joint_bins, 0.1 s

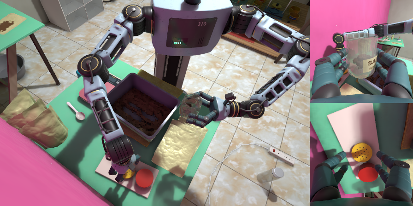R joints 75 40 -80 63 80 -84 -112, 584 -300 71, 0 0 -100, -70 71 0, 67, tips 19 -42 131, 19 42 131, -19 42 131, -19 -42 132. L joints 95 40 -113 100 26 40 148, 456 -58 288, -8 -100 0, -100 8 0, 56, tips 19 36 131, 19 -37 131, -19 -38 131, -19 37 131. Torso joints 604. Base. Camera 772 -241 828, -54 10 -84, 10 99 5

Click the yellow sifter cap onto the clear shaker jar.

125 127 128 125 127 131 127 153 128 128 128 128 128 128 128 128 128 128 128 128 128 128 128 128 128 128 128 95 128 128 128 128 128 128 128 128 128 128 128 128 128 128 128 128
